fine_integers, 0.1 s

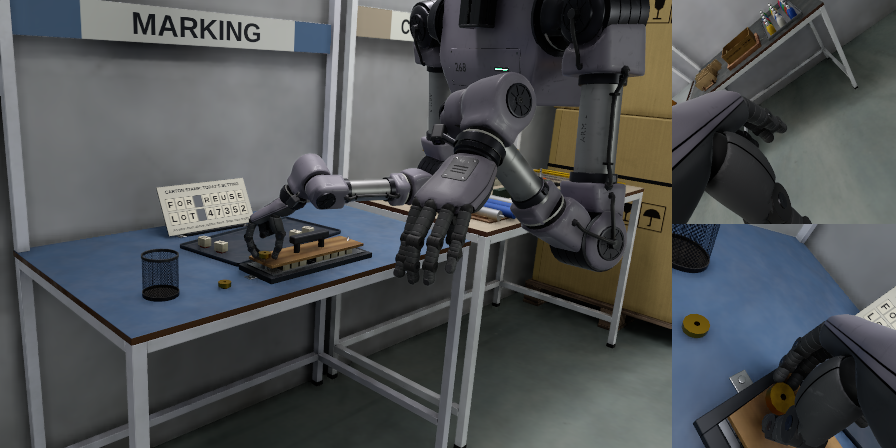R 372 -360 55, -1 0 -100, 73 -69 -1, 32, tips 14 23 124, 23 70 125, 5 71 125, -12 43 56, -28 40 51. L 380 331 260, 0 0 -100, -91 -42 0, 96, tips 15 12 123, 26 -105 124, 5 -106 125, -16 -106 122, -40 -102 103. Base. Camera 812 952 501, -41 -87 -26, -91 41 5
37208,-36015,5512,-28809,-12397,139,3205,1441,2341,12408,2254,6985,12494,500,7107,12510,-1177,4289,5625,-2765,3976,5131,37986,33087,26038,-26460,16865,-44,9600,1502,1201,12308,2592,-10545,12443,500,-10621,12530,-1612,-10634,12168,-3973,-10203,10318,0,0,0

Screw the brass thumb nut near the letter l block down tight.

37139,-36072,5585,-25055,-18904,19,3231,1453,2297,12409,2254,7085,12494,500,7072,12498,-1177,3989,6325,-2665,3776,5631,37994,33048,26030,-26454,16857,-50,9600,1500,1194,12310,2591,-10540,12445,500,-10616,12531,-1612,-10633,12168,-3972,-10201,10319,-8,-7,-1
